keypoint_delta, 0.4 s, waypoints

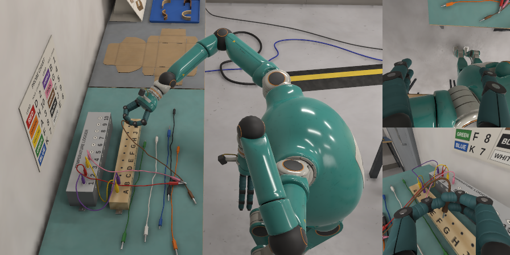R -245 1255 1356, -65 38 -65, -73 -9 68, 0, tips 0 -10 129, 12 0 127, -12 10 131. L 161 1099 913, 0 100 0, 4 0 100, 126, tips 0 75 145, 12 -74 147, -12 -74 147. Base. Camera 1449, 0 69 73, 100 0 0

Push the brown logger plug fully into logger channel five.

R420570466463423511469426516t500512492i500496498m500486492 L500501500500500500500499500 B500500500
